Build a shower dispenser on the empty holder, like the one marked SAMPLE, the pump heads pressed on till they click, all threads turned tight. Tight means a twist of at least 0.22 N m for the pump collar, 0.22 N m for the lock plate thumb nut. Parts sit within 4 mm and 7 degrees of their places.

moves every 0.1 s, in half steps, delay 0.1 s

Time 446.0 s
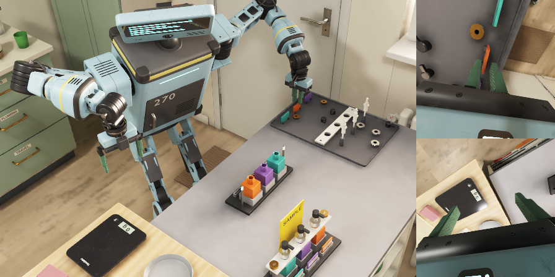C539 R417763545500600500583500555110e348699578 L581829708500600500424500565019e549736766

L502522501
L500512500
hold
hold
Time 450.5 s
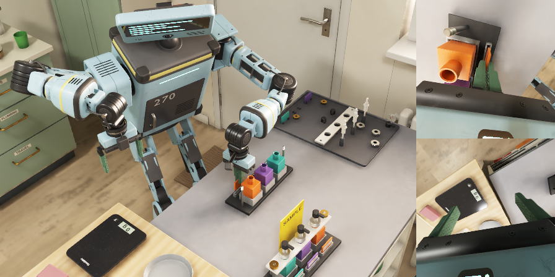C539 R417763545500600500583500555110e348699578 L510823580500600499423501563004e555765643

hold
hold
L500508500
L501518502
L501522502
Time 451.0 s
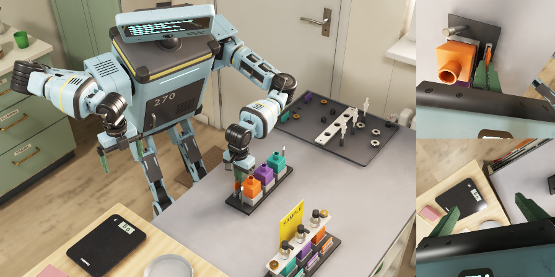C539 R417763545500600500583500555110e348699578 L511824580500600499423501563004e555766643

L500518500
L500518500
L500518500
L500516500
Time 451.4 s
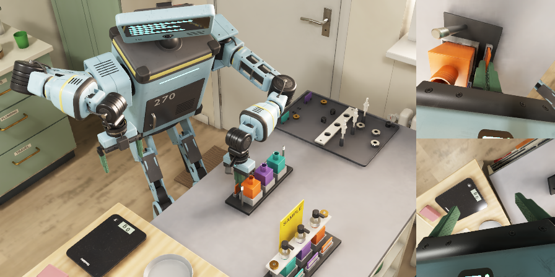C539 R417763545500600500583500555110e348699578 L511829580500600499423501564004e554768644

L500514500
L500510500
hold
L500506500499500502500
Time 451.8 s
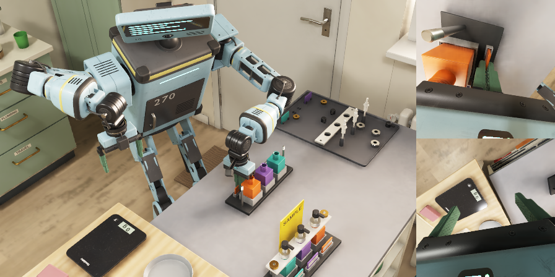C539 R417763545500600500583500555110e348699578 L511830580501600499423501563004e554769643

hold
L500506500499500502510
L500504500
L500500500
